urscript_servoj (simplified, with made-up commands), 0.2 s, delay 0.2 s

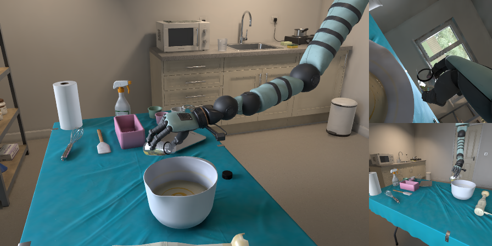R joints -13 29 57 11 -12 -22, 741 108 203, 62 -22 -75, 77 32 55, 36, tips 15 20 124, 23 71 125, 5 71 125, -12 43 56, -28 40 51. Torso joints 464. Base. Camera 894 903 606, -26 -89 -38, -96 29 -1
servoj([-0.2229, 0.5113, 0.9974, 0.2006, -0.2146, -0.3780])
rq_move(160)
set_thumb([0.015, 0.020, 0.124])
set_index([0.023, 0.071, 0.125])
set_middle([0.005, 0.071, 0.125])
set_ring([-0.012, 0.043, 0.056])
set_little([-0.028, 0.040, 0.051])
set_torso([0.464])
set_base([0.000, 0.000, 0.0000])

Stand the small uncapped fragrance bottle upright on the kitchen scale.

servoj([-0.1868, 0.5187, 1.0550, 0.1284, -0.3611, -0.2645])
rq_move(199)
set_thumb([0.017, 0.040, 0.120])
set_index([0.022, 0.061, 0.123])
set_middle([0.005, 0.061, 0.122])
set_ring([-0.012, 0.043, 0.055])
set_little([-0.027, 0.039, 0.052])
